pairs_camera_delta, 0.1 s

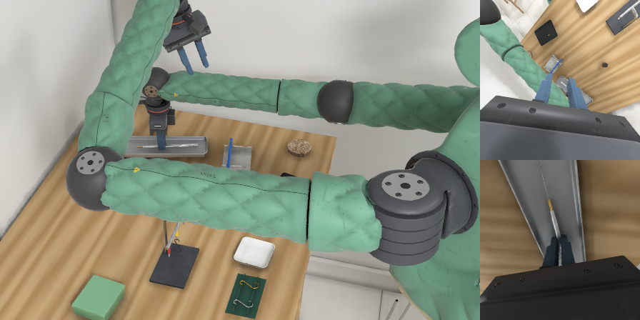R -226 -46 2010, 1 78 63, -3 -63 78, 7. L -103 -226 1655, 28 74 61, -89 44 -13, 30. Camera 2053, 3 -78 -63

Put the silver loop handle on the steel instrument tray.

R: position x=-1 y=+1 z=+3 rotation rx=-0.1 ry=+0.4 rz=-0.5 grip=-7 | L: position x=+0 y=+0 z=+1 rotation rx=+0.0 ry=-0.1 rz=+0.0
